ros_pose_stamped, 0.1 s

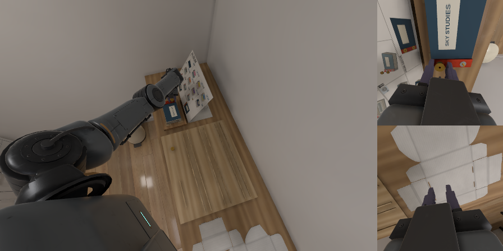R 139 -358 160, 3 -20 -98, -55 -82 15, 30. L 512 550 97, 0 0 -100, -79 62 0, 31. Base. Head 47 66. Camera 201 43 942, 28 30 -91, 73 -68 0
right_pose: {position: {x: 0.1391, y: -0.3579, z: 0.1597}, orientation: {x: 0.953, y: -0.285, z: 0.045, w: 0.093}}
right_gripper: {position: 0.0296}
left_pose: {position: {x: 0.5116, y: 0.5499, z: 0.0968}, orientation: {x: -0.436, y: 0.900, z: 0.002, w: 0.001}}
left_gripper: {position: 0.0310}
base: {forward: 0.0000, left: 0.0000, turn_left: 0.000}
head: {pan: 0.819, tilt: 1.152}

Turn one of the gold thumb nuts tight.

right_pose: {position: {x: 0.1393, y: -0.3581, z: 0.1598}, orientation: {x: 0.953, y: -0.285, z: 0.045, w: 0.093}}
left_pose: {position: {x: 0.5116, y: 0.5504, z: 0.0969}, orientation: {x: -0.435, y: 0.900, z: 0.002, w: 0.002}}
left_gripper: {position: 0.0120}
head: {pan: 0.818, tilt: 1.152}
